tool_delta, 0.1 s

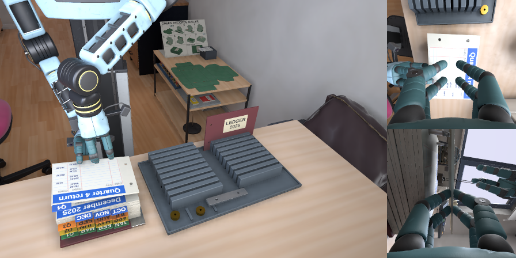R -273 573 598, 34 -7 -94, 11 -99 11, 0, tips 18 -6 131, 19 7 131, -19 7 131, -19 -6 130. L -207 495 552, 8 100 4, 38 0 -92, 15, tips 19 16 131, 19 -15 131, -19 -16 131, -19 16 131. Base. Camera 1438, 4 59 81, 100 -6 0

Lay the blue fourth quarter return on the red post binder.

R502490500500500500500t500526484i500464472m500463471r500534474 L500500500500500500501t500500500i500500500m500500500r500500500 B500500500
